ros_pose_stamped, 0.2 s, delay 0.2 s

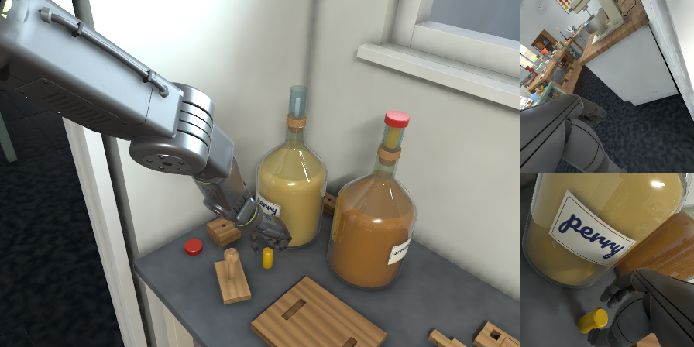R 496 -414 52, 0 1 -100, 60 -80 0, 36, tips 13 15 105, 20 63 106, 6 63 105, -8 33 56, -18 33 50. L 368 181 359, 0 0 -100, -100 0 0, 81, tips 13 10 103, 18 -89 104, 3 -90 105, -11 -90 102, -24 -88 86. Base. Camera -149 -579 714, 79 23 -57, 30 -95 3
right_pose: {position: {x: 0.4965, y: -0.4144, z: 0.0525}, orientation: {x: -0.949, y: -0.317, z: -0.001, w: 0.002}}
right_gripper: {position: 0.0356}
right_thumb: {thumb_x: 0.0126, thumb_y: 0.0152, thumb_z: 0.1048}
right_index: {index_x: 0.0201, index_y: 0.0634, index_z: 0.1056}
right_middle: {middle_x: 0.0055, middle_y: 0.0633, middle_z: 0.1052}
right_ring: {ring_x: -0.0083, ring_y: 0.0335, ring_z: 0.0556}
right_little: {little_x: -0.0177, little_y: 0.0327, little_z: 0.0501}
left_pose: {position: {x: 0.3683, y: 0.1813, z: 0.3588}, orientation: {x: 0.707, y: -0.707, z: -0.001, w: 0.000}}
left_gripper: {position: 0.0806}
left_thumb: {thumb_x: 0.0126, thumb_y: 0.0103, thumb_z: 0.1033}
left_index: {index_x: 0.0178, index_y: -0.0890, index_z: 0.1043}
left_middle: {middle_x: 0.0033, middle_y: -0.0895, middle_z: 0.1053}
left_ring: {ring_x: -0.0106, ring_y: -0.0901, ring_z: 0.1021}
left_little: {little_x: -0.0237, little_y: -0.0879, little_z: 0.0858}
base: {forward: 0.0000, left: 0.0000, turn_left: 0.000}

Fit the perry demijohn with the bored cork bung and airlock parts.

right_pose: {position: {x: 0.4964, y: -0.4142, z: 0.0483}, orientation: {x: -0.949, y: -0.317, z: -0.002, w: 0.000}}
right_gripper: {position: 0.0338}
right_thumb: {thumb_x: 0.0127, thumb_y: 0.0183, thumb_z: 0.1048}
right_index: {index_x: 0.0201, index_y: 0.0604, index_z: 0.1056}
right_middle: {middle_x: 0.0055, middle_y: 0.0609, middle_z: 0.1052}
right_ring: {ring_x: -0.0083, ring_y: 0.0335, ring_z: 0.0555}
right_little: {little_x: -0.0175, little_y: 0.0327, little_z: 0.0502}
left_pose: {position: {x: 0.3682, y: 0.1812, z: 0.3588}, orientation: {x: 0.707, y: -0.707, z: -0.001, w: 0.000}}
base: {forward: 0.0000, left: 0.0001, turn_left: 0.000}
